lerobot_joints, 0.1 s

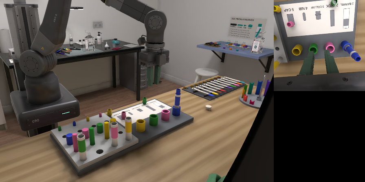R joints -46 35 80 0 65 43, 462 326 179, 0 0 -100, -6 100 0, 22. Torso joints 436. Camera 1061 -174 464, -75 53 -39, 57 82 1
{"j1.pos": -46.2, "j2.pos": 34.9, "j3.pos": 79.6, "j4.pos": 0.0, "j5.pos": 65.3, "j6.pos": 42.8, "grip.pos": 20, "t1.pos": 436.4}

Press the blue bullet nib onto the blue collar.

{"j1.pos": -43.3, "j2.pos": 30.9, "j3.pos": 88.6, "j4.pos": -0.1, "j5.pos": 60.7, "j6.pos": 40.0, "grip.pos": 20, "t1.pos": 436.5}
